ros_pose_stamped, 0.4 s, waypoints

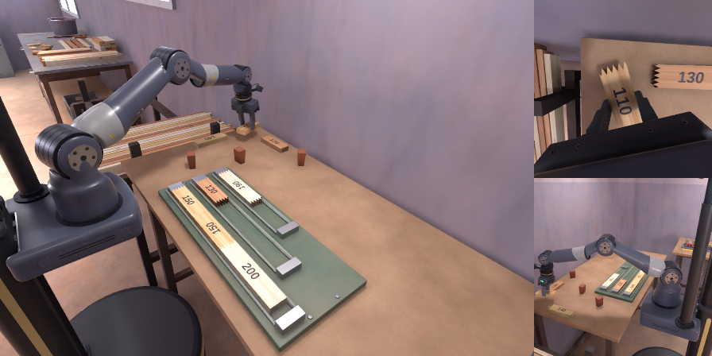R 728 227 62, 17 5 -98, 36 -93 1, 44. Base. Camera 45 -805 590, 51 66 -54, 80 -60 2
pose: {position: {x: 0.7275, y: 0.2271, z: 0.0621}, orientation: {x: -0.979, y: -0.185, z: -0.090, w: 0.011}}
gripper: {position: 0.0438}
base: {forward: 0.0000, left: 0.0000, turn_left: 0.000}

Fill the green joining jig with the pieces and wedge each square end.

pose: {position: {x: 0.6877, y: 0.1570, z: 0.0921}, orientation: {x: -0.960, y: -0.266, z: -0.088, w: 0.019}}
gripper: {position: 0.0338}
base: {forward: 0.0000, left: 0.0006, turn_left: 0.000}
